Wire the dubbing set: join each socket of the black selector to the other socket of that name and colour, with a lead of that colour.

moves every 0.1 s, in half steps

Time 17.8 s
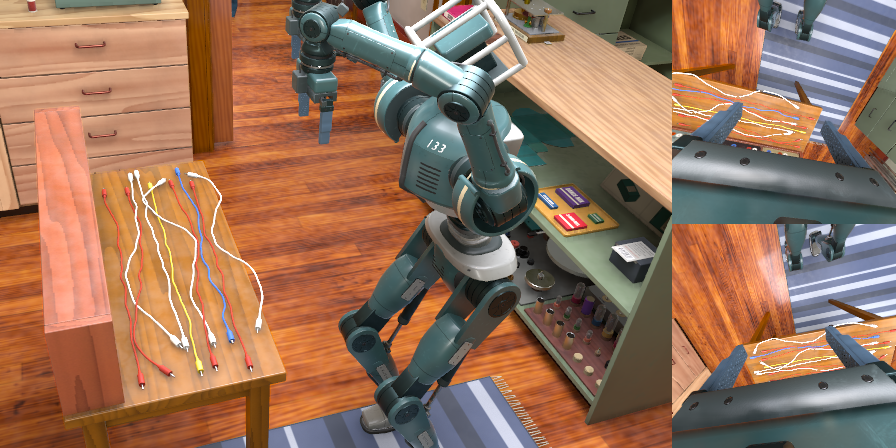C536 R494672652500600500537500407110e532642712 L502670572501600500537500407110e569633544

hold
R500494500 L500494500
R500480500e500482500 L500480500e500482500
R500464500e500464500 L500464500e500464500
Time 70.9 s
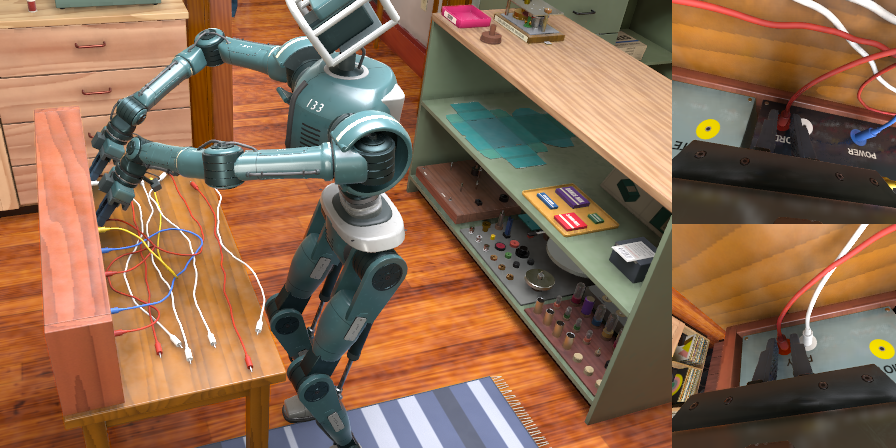C536 R354761655447583480535500406018e428691721 L373762607447583481534500406018e456694570

R501496502 L502494499
R504488502 L504488499
R510480503 L508476501
R514474505500502500500 L515466504500498500500
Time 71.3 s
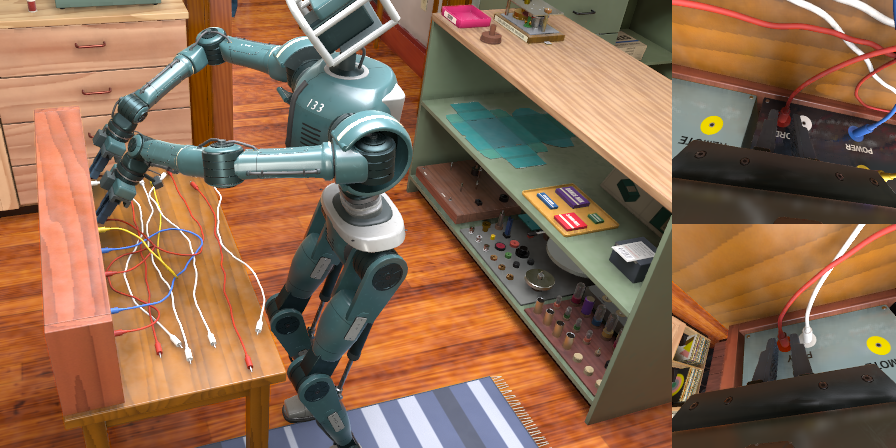C536 R356758656447583480535500406018e429691722 L374759607447583481534500406018e456692568

R519474509500504500500 L523450501500492500500
R524480510500508500503 L531438495500486500507
R528488512500514500500 L540434481500480500500
R528494512500520500500 L549440465500476500500
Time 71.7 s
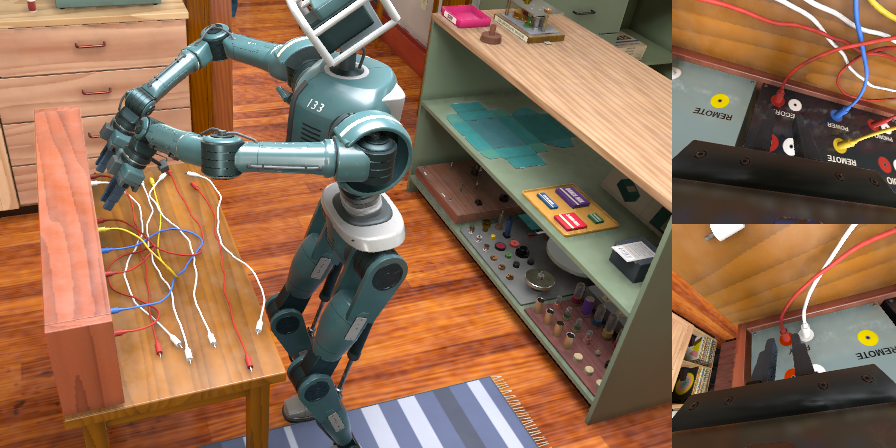C536 R360754658446583483529500404021e432689726 L380747606449583477542500409025e456683563

R525500511500528500500 L555462440500468500500
R523504511500536500500 L559486418500462500500
R520506510500540500500 L562504401499460498500
R519504509500542500500 L565512392500458497500
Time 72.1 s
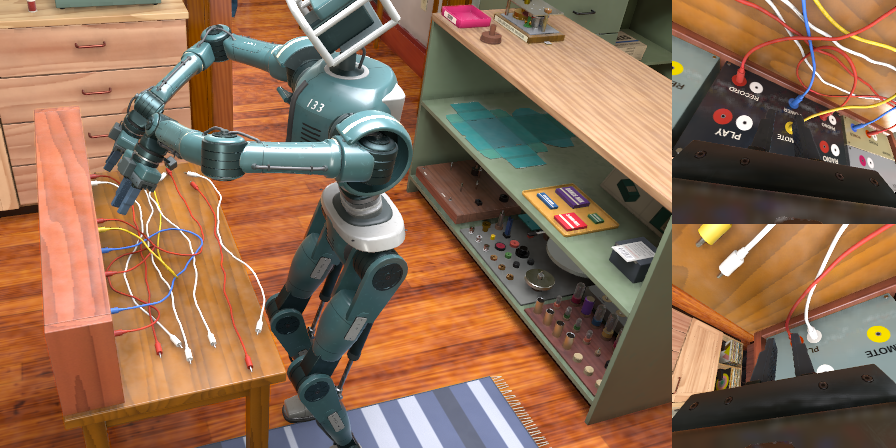C536 R365755660444583496506500400021e432690726 L392742590456582465563500422025e459677550

R519504509501544502500 L567516388500458497500
R520504510501546502500e482504471 L567516388499458498500
R520504510500544500500e483500473 L568516389499458498500
R520504510500544500500 L568516392500458500500
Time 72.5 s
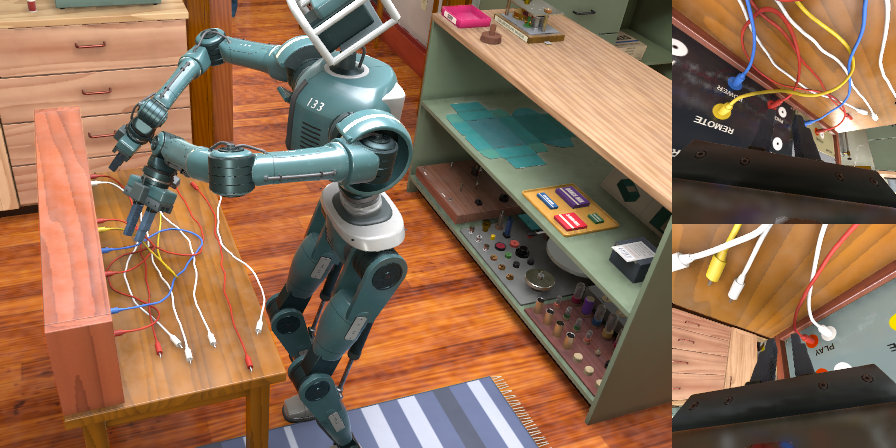C536 R369755662445582515474500403021e428691721 L406745567469583453583500444025e465676535

R523506511502544499500 L567518395500458500500
R521504509500542500500 L565518399499460498500
R523504511500538500500 L564520407499462498500
R523504511500536500500 L561522414499466498500
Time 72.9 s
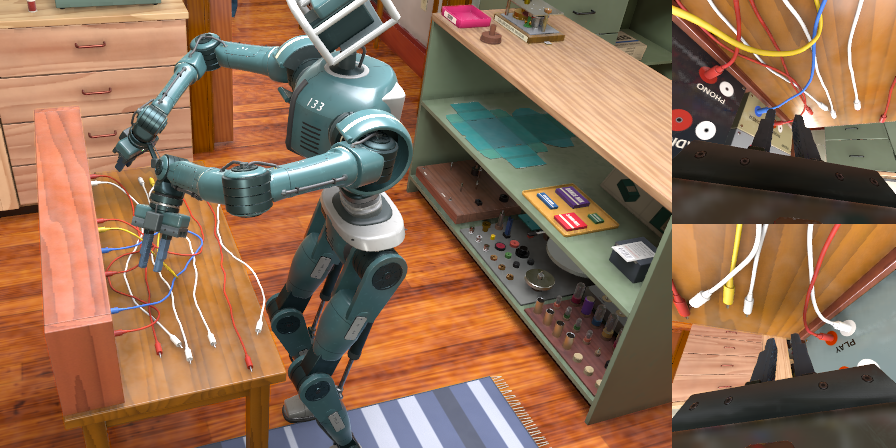C536 R374756664452582530446500416021e426693716 L420749546484583446596500470025e474678521

R523504511500536500500 L561524417500468500500
R524506510500536500500 L560526419500468500500
R524506510500536500500e492504481 L559526421500468500500
R524504510500534500500 L559524421499468498500
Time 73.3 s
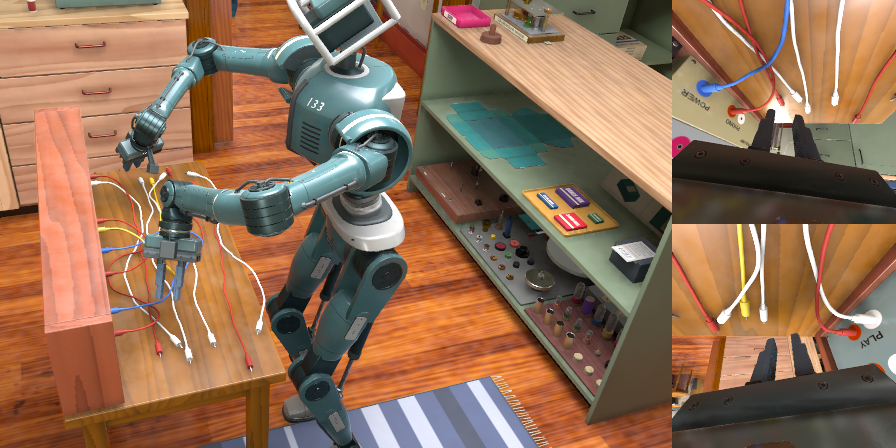C536 R379757666461582542426500432021e424695712 L432754529497583444600500493025e484680511

R521504509502534499500 L557522425499470498500
R521506509502532499500 L554520431498472501500
R516504505500524500500 L540516449498480501500
R511502505500514500500 L525510467500488500500
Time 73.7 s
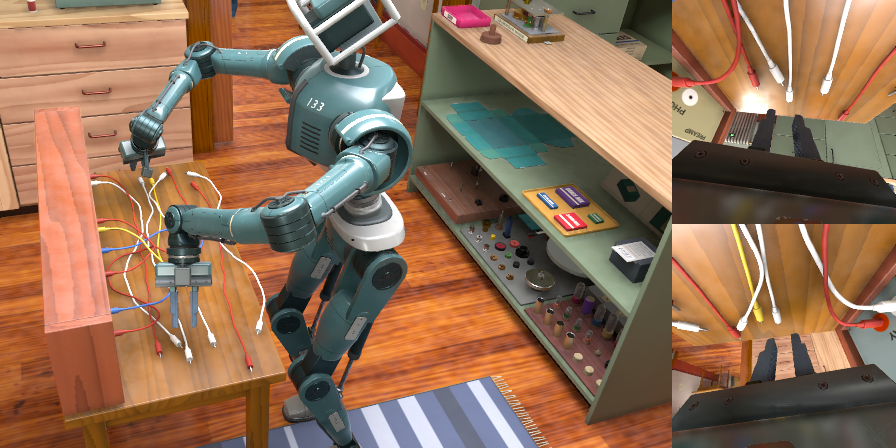C536 R383758668472582550413500450021e423697710 L443758515507582444599500513025e494682505

R506500501500506500500 L511504485500494500500
L504502495
R500500500
hold
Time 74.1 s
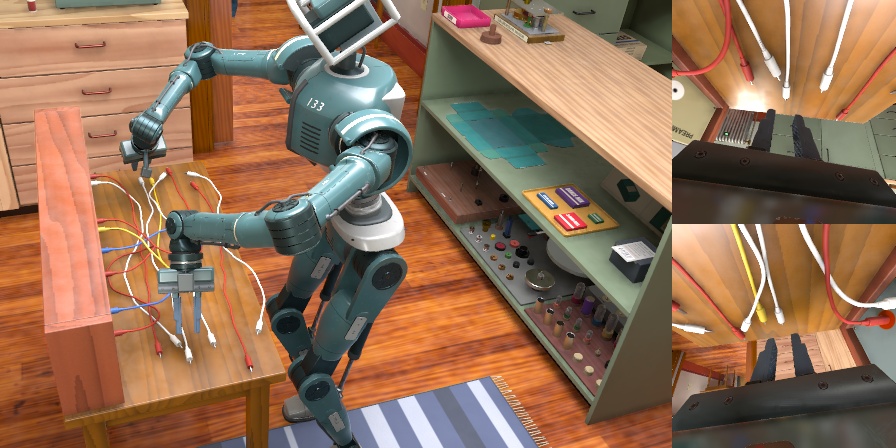C536 R384758668473582550412500453021e423697710 L444759513509582444599500515025e495683504

R500502500500500500496 L500502500
R500512503500502500500 L499512498
R500526503 L500526497
R499542506500502500500 L500540497500500497500
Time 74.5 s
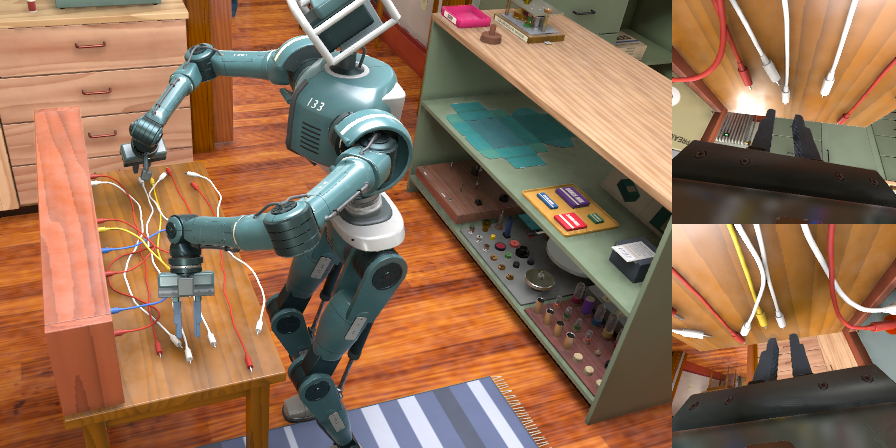C536 R384762669474582551412500453017e423698709 L444763512509582444599500515025e495684504

R499550508501502502500 L501550494
R497546510e501514494 L501546494
R497534507 L501534494
R498522504 L501522494
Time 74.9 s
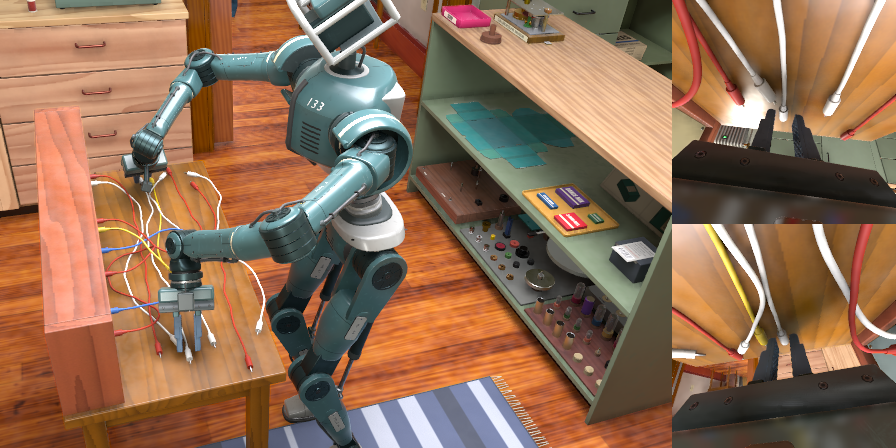C536 R384770670474582551411500454017e424701708 L444771511510582444599498516025e493688505

R499518506 L502518496
R498510504 L500510497
L499504498
R498504501500502500483 L499502498500500500475
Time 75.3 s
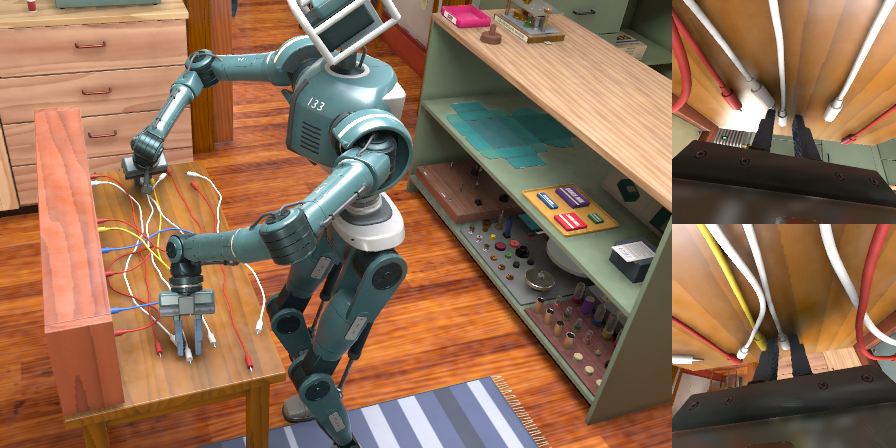C536 R383772671473582551411500454017e424702708 L445773511510582444599499516025e493689505

hold
hold
R498504501 L502502499500500500500
hold
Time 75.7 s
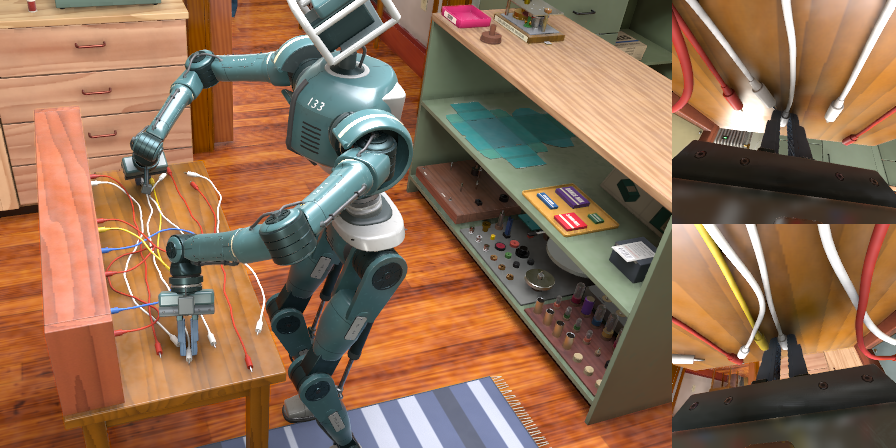C536 R383772671474582552411500455011e424702708 L444773510509582444599499515011e493689505

hold
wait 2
R499496498 L500494503
R502484496500498500500 L499484506
R501466492500492500500 L494464512500502500500
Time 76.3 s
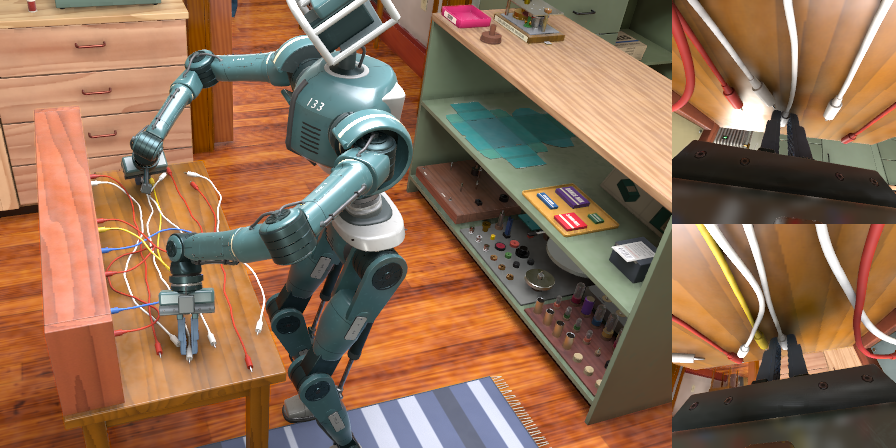C536 R383771670474582551411500455011e424702708 L444772511510582444599499515011e493689505

R501452487500486500500 L493450517500506500500
R494446485500472500500 L488440524500512500500
R487444485500460500500 L483436527500516500500
R481444484500452500500e508462531 L479436530500518500500
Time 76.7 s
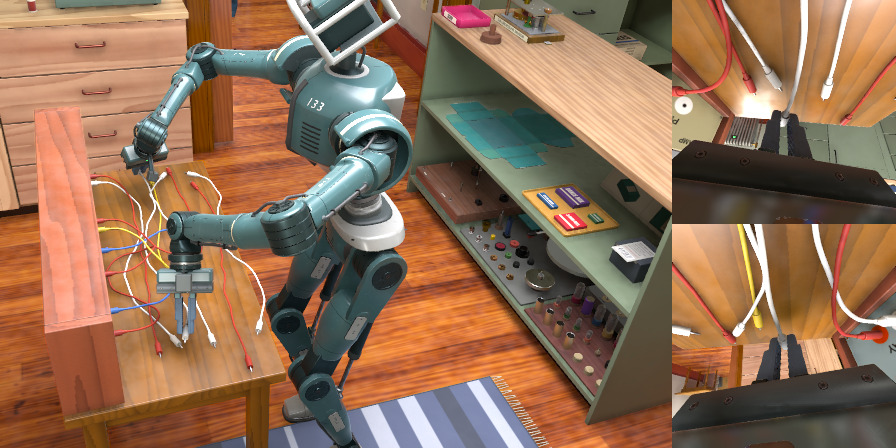C536 R382760668464582546421500439011e424697712 L442760515505582444600499508011e493683505

R481446484500448500500e511464532 L478436531499518498500
R483446483500446500500e513466532 L477436529500520500500
R483448483500448500500 L475438533500520500500
R484456485500452500500 L468448545500524500500
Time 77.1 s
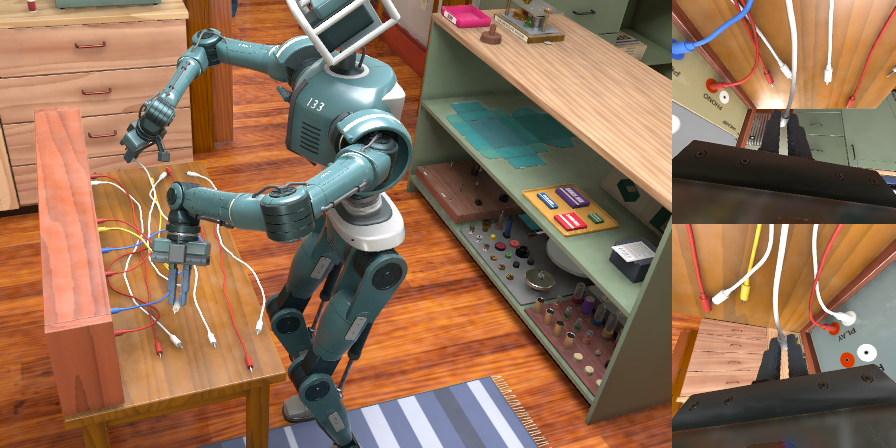C536 R379749664450582529450500414011e427690719 L437747522497582443600499493011e492677506

R484466485500458500500 L456462559500530500500
R485478486500464500500 L443478578500538500500
R485488486500468500500 L432490594500542500500e442490547
R486494488500470500500 L426498603500544500500e438492554
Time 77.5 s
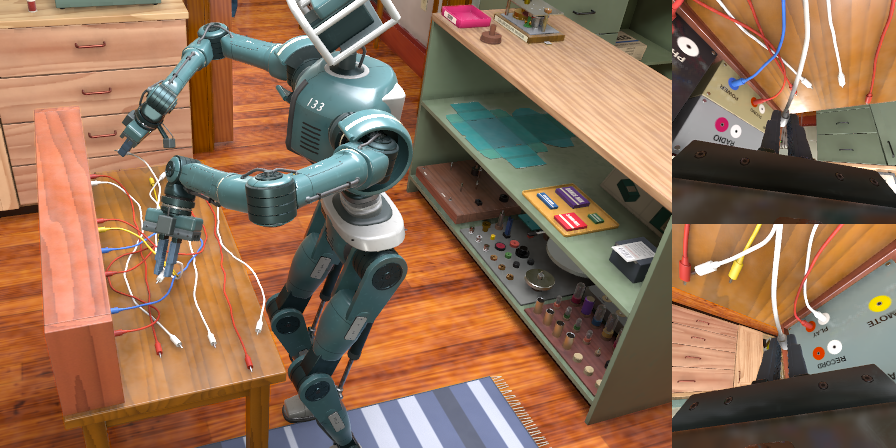C536 R375743661444581515475500403011e430687724 L426741537483582446595499468011e483674513

R489496488500472500500 L424502607503546500500e438496562
R489496488500474500500 L425502608503546500500
R489494488500474500500 L425500608501546502500
R487494489500472500500 L425500608501546502500
